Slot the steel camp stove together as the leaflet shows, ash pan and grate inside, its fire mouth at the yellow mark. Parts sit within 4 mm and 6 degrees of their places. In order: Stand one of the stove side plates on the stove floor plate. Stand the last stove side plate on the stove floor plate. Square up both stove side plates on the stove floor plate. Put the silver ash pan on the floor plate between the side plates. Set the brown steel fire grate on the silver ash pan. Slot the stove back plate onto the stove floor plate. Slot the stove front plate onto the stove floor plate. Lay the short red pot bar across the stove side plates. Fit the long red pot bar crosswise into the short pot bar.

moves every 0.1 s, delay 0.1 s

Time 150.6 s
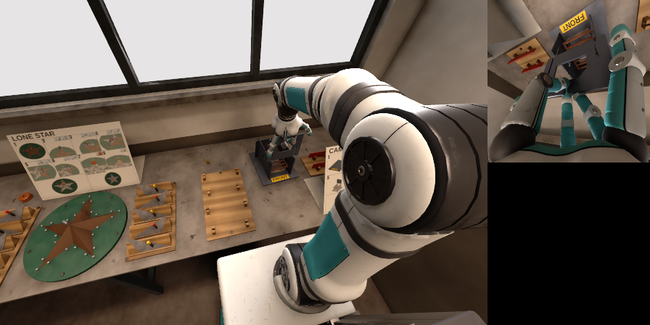C550 R543625386519594528459482589000t500489645i593469644m505503649r494502649l411471645e536532273

R501499499501500500500
R501499499502500500500
R501499499
R501500499501499501500
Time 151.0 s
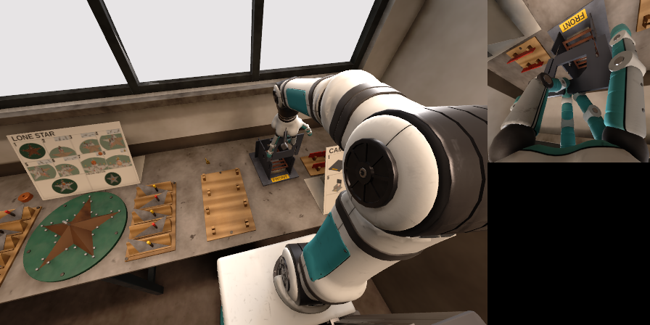C550 R543626386519594529459480589000t500489645i593469644m505503649r494502649l411471645e536532272

R501503499
R502505499
R501508499
R501510499
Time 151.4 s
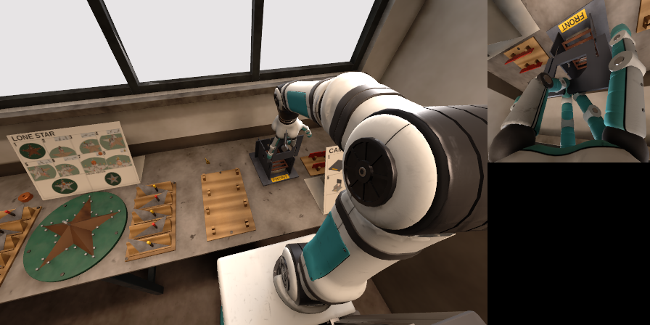C550 R543629386518594530459480589000t500489645i593469644m505503649r494502649l411471645e536532273

R501512499
R501514499
R500514499
R500513499
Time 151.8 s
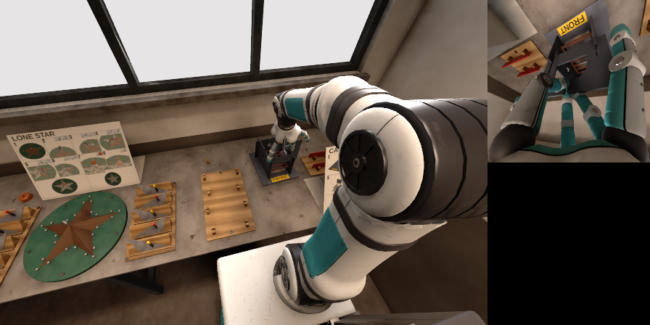C550 R543636386518594530459480589000t500489645i593469644m505503649r494502649l411471645e536532276

R501511499
R501508499
R501504499t500518488
Rm482479482
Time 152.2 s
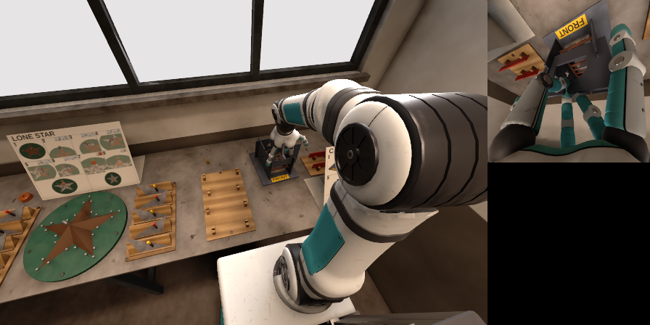C550 R543640386518594530459480589000t500489645i593469644m505503649r494502649l411471645e536532278

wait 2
R501500498500499500500
R501501498501497500500
R501502498
R500502499500499500500
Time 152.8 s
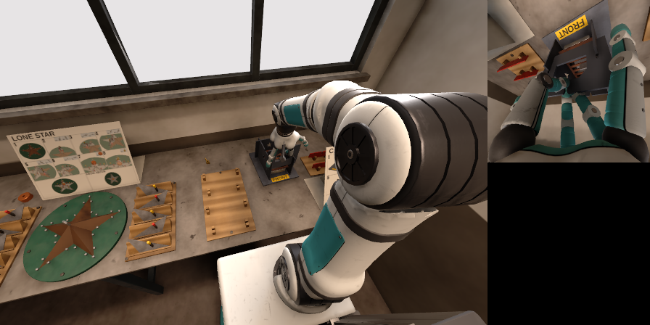C550 R543641386517594531456479588000t500489645i593469644m505503649r494501649l411471645e536532277

R500503499
R501504500
R501504500499500499500
R500504500497500499500
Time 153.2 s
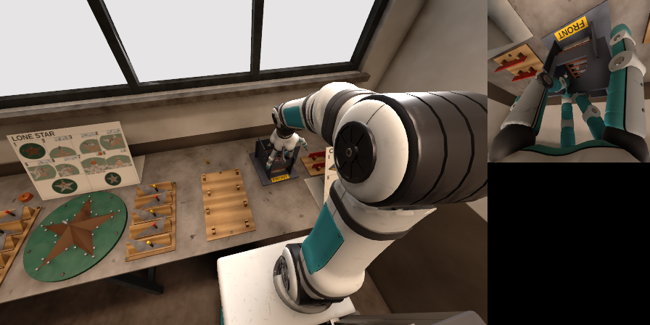C550 R543643386517594531456480587000t500489645i593469644m505503649r494501649l411471645e536532280

R500504501497500499500t500518488m482479481
R500504501497500499500m482479482
R500505500
R501505499
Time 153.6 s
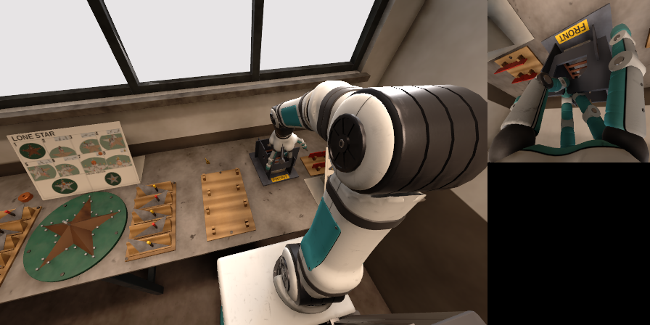C550 R543646386519595526456484588000t500489645i593469644m504503649r494501649l411471645e536533283

R501506499
R501508499m482479481
R501510499502500501500
R502512498504500501500m483480482
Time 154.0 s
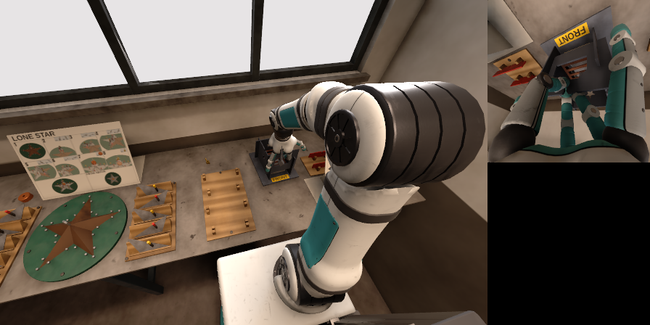C550 R543649386519595526456484588000t500488645i593469644m504502649r494501649l411471645e536533285

R502512498504500501500
R501510499
R501508499
R501507499
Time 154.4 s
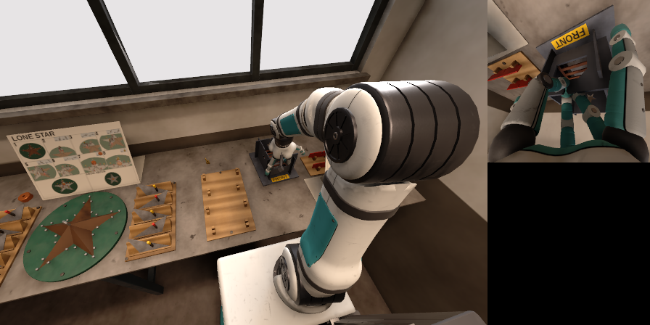C550 R543655386517594530456480588000t500488645i593469644m504502649r494501649l411471645e536534287

R501505499
R501503499
hold
hold
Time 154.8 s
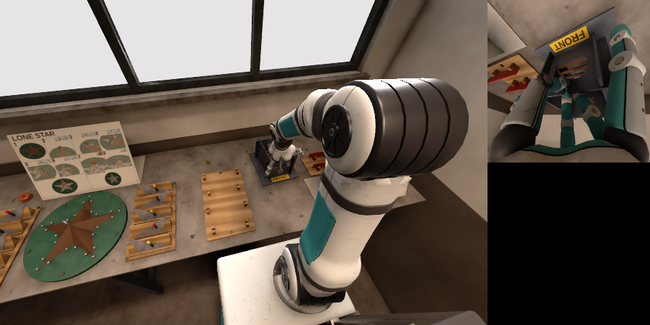C550 R543657386517594531456480588000t500488645i593469644m504502649r494501649l411471645e536534288

hold
R502502500t500509494m491489492r510490492
Rt500499500m500499500r500499500
Rm500501499r499501499
Rm501502498r498504500
Rt500499500m502504499r498504500
Rm502503499r500501498
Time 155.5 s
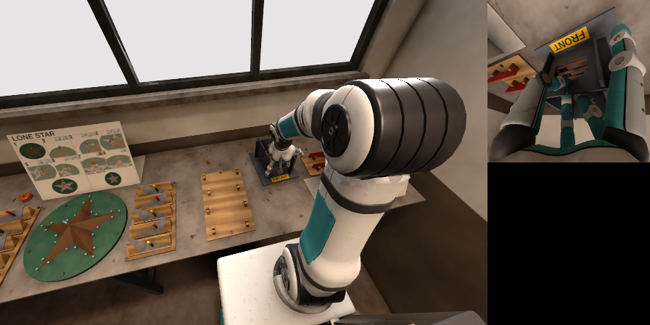C550 R543657386517594530456480588003t500487645i593469644m506504649r492503649l411471645e536534288

Rt500495500i501500499m503504499r498503498l498499499
Rt500490500i510497493m505508498r496510499l489496494
Rt500490501i515495490m504508499r496510500l484495491
R501499499t500495501i513496491r498508500l485495490
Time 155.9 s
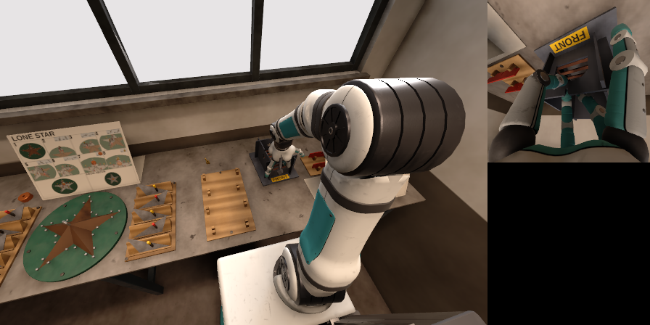C550 R543658386518594530456480588011t500482645i595469643m508508647r491507647l408470643e536534288

Rt500500501i511497492m501504500l488496491
Rt500503501r500502500l491497493
R500495499i504499497
R500486497t500503500i504499496l497499497
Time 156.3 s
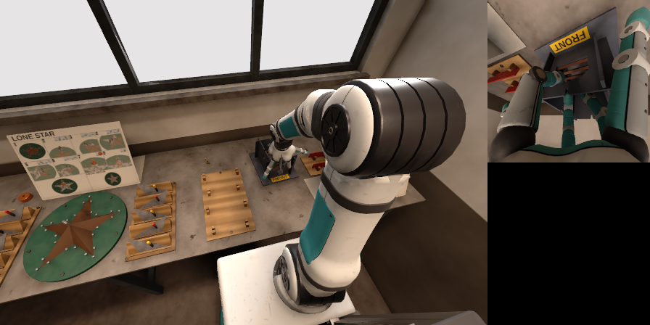C550 R543657385518594530456480588023t500478647i609465633m511515647r489514647l389464631e536534288

R500477496t500501500i503499497m501502500r499502500
R500471496i503499497l498499498
R508467500t500499500r499502500l496499496
R520466506l496499496
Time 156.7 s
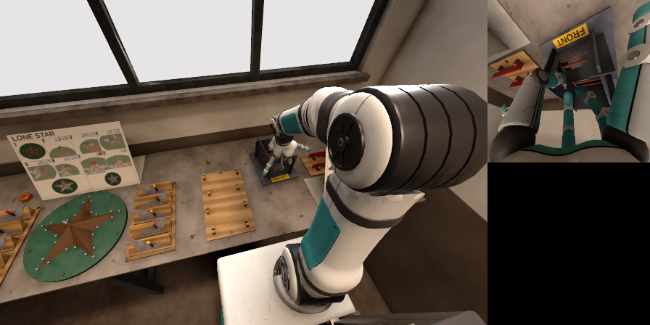C550 R543647385517594531456480588024t500480647i612464630m512516647r488516647l390464631e536532279

R532471513l498499498
R540481520l498499498
R545491524499502500500
R546499526497504499500l499500499
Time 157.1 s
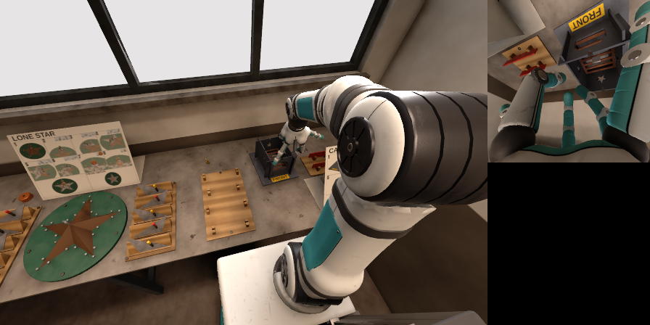C550 R558636391517594530457480588026t500479647i613464629m512517647r487517647l388463630e538533283

R546506526494507499500
R545510525491510499500
R544514525490511499500
R543519524491510499500l498499498
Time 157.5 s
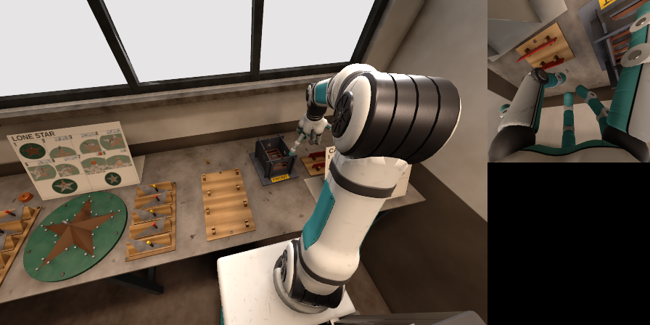C550 R578639402520596517467490594026t500479647i613464629m512517647r487517647l389464631e545539303

R541524523493508499500
R538528521496506499500
R532532517l499500499
R525535513500501500500
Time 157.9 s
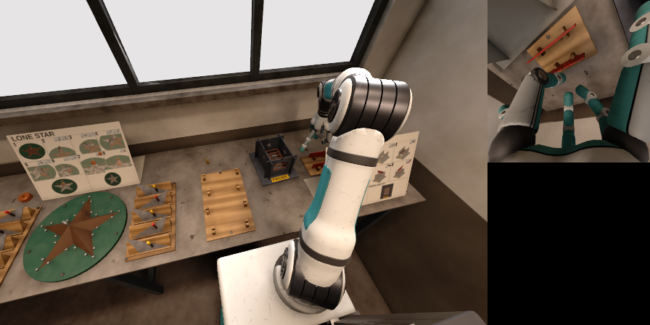C550 R594649410521598505477500597026t500479647i613464629m512517647r487517647l387463629e552548317

R517532508
R509525503
R503515501
hold
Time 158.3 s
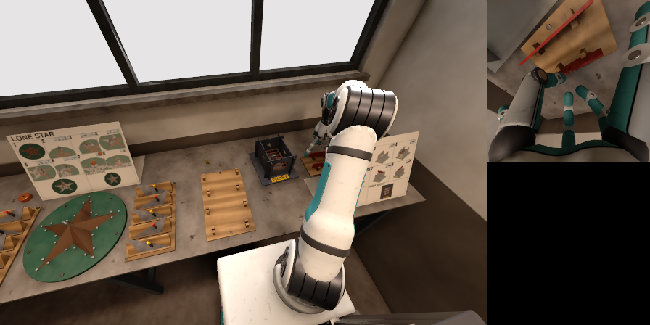C550 R603664414521598504478500598026t500479647i613464629m512517647r487517647l387463629e558557326

hold
hold
hold
R500499499
R500500498t500502500m499498500r502498500
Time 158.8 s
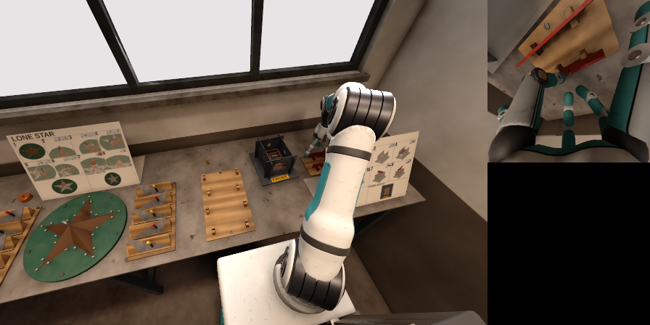C550 R603665415521598505478500598026t500479647i613464629m512517647r487517647l387463629e558557326

R500507496500501499500t500501500m500499500r501499500
R500513494t500507497i498500502m496495497r504495497l502501502
R500516495t500501500i500499500m499499500r501499500l501500500
R501515498t500502499i499500500m499498499r502498499
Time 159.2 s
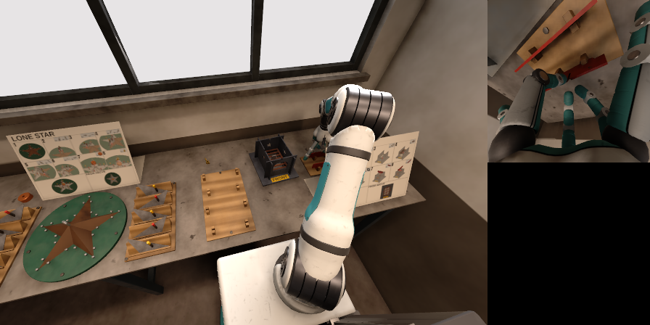C550 R603670413522597505479500598017t500483645i612463630m510514645r490514645l388464630e558558327

R501514499t500509495i498501502m495493496r505493496l503501503
R501511499t500499501i501500499m500500501r500500501l499500499
R501506499t500501500i501500500m499499500r501499500l499500500
Rt500505497i497501503m497495497r504495497l504501503
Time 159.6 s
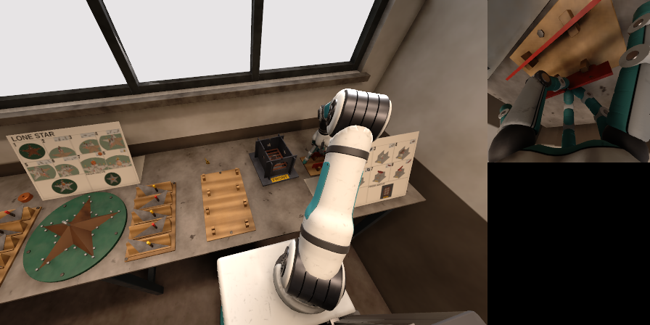C550 R603675413522597505479500598013t500485645i612463630m509512645r491512645l388464630e559560329

Rt500498501i500500499m501501501r499501501l499499499
Rt500497503r499501502
Rt500498504m500501503r500500503
Rr502498501
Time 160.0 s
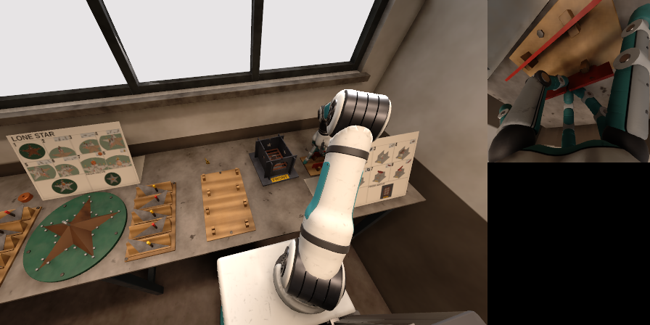C550 R604675413522597505479500598014t500484646i609465633m509512646r491511647l388463630e559560329

Rt500505500m497497500r503496500
Rt500505500m497496500r504496500
Rt500505500m497496500r503496500
Rt500505500m497496500r505494502
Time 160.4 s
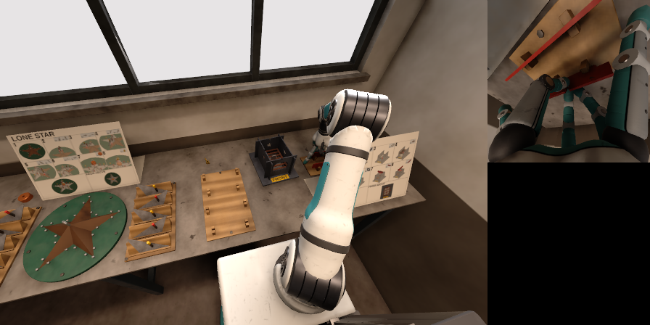C550 R604675413522597505479500598005t500490647i609465633m507509647r494508648l388463629e559560329

Rt500500499m495494501r503496501
Rt500502499r503496497
Rt500511493i503499498m493492492r509488489l502501502
Rt500521487i500501500m488486485r514483483l506502505
